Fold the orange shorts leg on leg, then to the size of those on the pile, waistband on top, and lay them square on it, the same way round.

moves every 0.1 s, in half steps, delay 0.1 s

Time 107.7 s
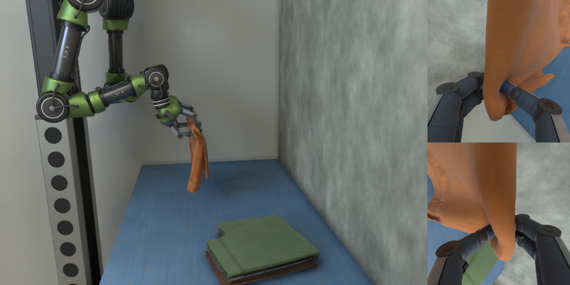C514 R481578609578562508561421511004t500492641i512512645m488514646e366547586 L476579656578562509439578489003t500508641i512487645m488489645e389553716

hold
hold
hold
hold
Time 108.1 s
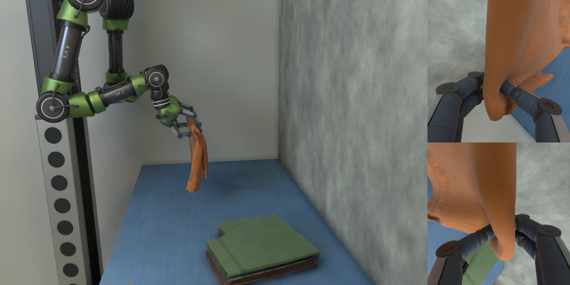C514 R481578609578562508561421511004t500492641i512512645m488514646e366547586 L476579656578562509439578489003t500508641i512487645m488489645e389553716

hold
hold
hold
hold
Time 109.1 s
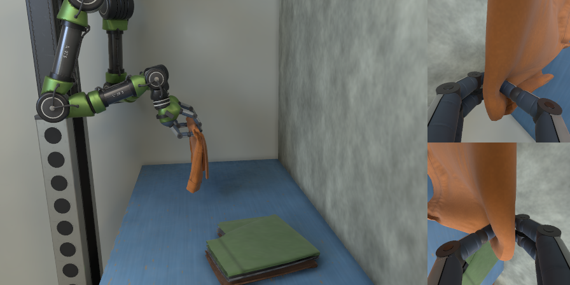C514 R481578608578562508561422511004t500492641i512512645m488514646e366547582 L476579655578562509439578489003t500508641i512487645m488489645e388553712

B499470506
B499464507
B499459508
B499453509
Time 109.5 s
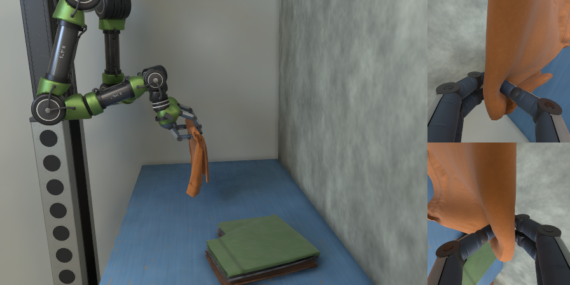C514 R481578595578562510561422512004t500492641i512512645m488514646e367547567 L475579642578562511439578488003t500508641i512487645m488489645e387553697

B499449510
B498444511
B498441511
B498437512
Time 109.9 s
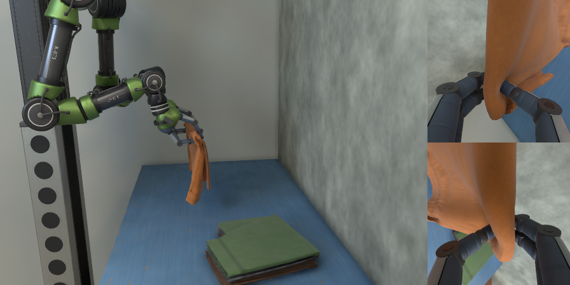C514 R483578576578562512560422514004t500492641i512512645m488514646e370547543 L475579623577562513439578486003t500508641i512487645m488489645e385553674

B498435512
B498433513
B499432513
B499431513
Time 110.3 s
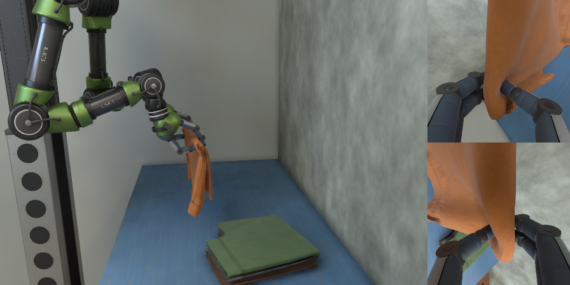C514 R485578552577562515560421516004t500492641i512512645m488514646e374547514 L476579598577562516440578484003t500508641i512487645m488489645e384553646

B499432513
B498433513
B498434513
B498436512
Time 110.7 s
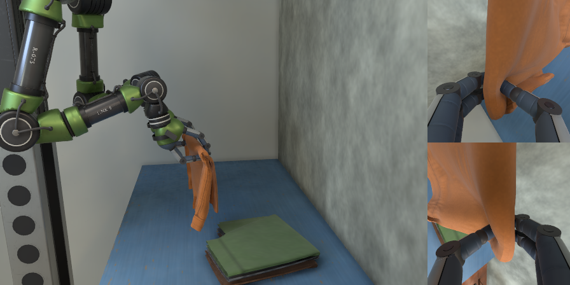C514 R489579526576562518559421518004t500492641i512512645m488514646e379547485 L478579572576562519441578482003t500508641i512487645m488489645e384553617

B499440512
B499444511
B498448510
B498452509
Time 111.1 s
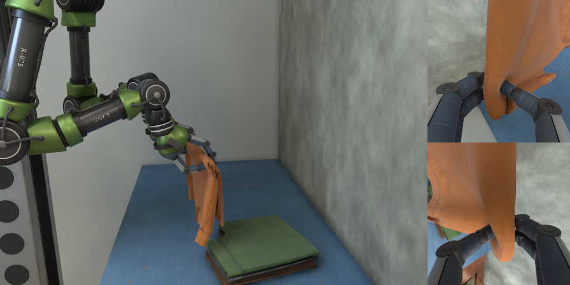C514 R493578505576562521558421520004t500492641i512512645m488514646e384547461 L480579550575562522441578480003t500508641i512487645m488489645e385553593

B499457508
R497498504m500477489 B499463507
B499469506
B499476505
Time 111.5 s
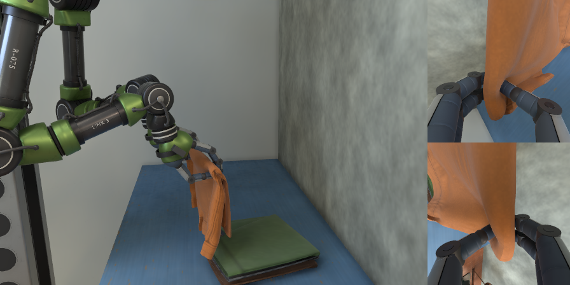C514 R496579490575562523558421522004t500492641i512512645m488514646e388547444 L482579535575562524442578478003t500508641i512487645m488489645e385553576

B500482504
B500489502
hold
hold
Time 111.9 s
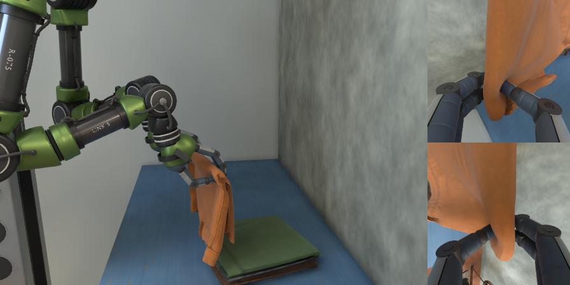C514 R497579484575562523558421522004t500492641i512512645m488514646e389547439 L483579529575562524442578478003t500508641i512487645m488489645e386553571

hold
hold
hold
hold
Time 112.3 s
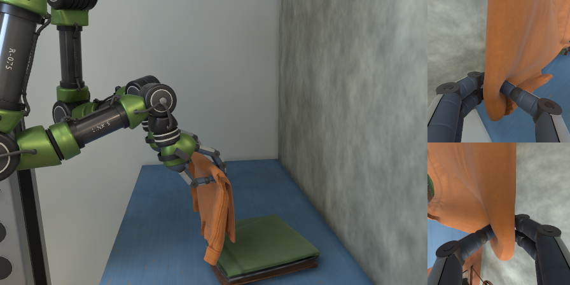C514 R497578485575562523558421522004t500492641i512512645m488514646e389547440 L483579530575562524442578478003t500508641i512487645m488489645e386553571

hold
hold
hold
hold
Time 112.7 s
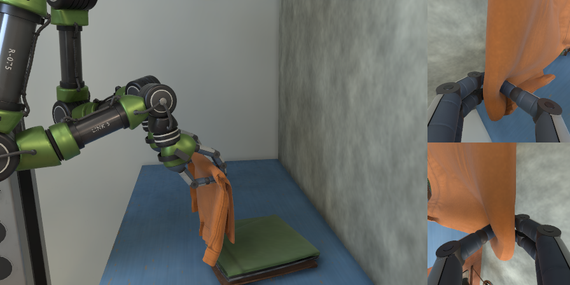C514 R497579484575562523558421522004t500492641i512512645m488514646e389547439 L483579529575562524442578478003t500508641i512487645m488489645e386553571

R497502504 L497502504
R497506504 L497506504
R497514505500500502500 L497514505500500502500
R498520508499498504500 L496518509
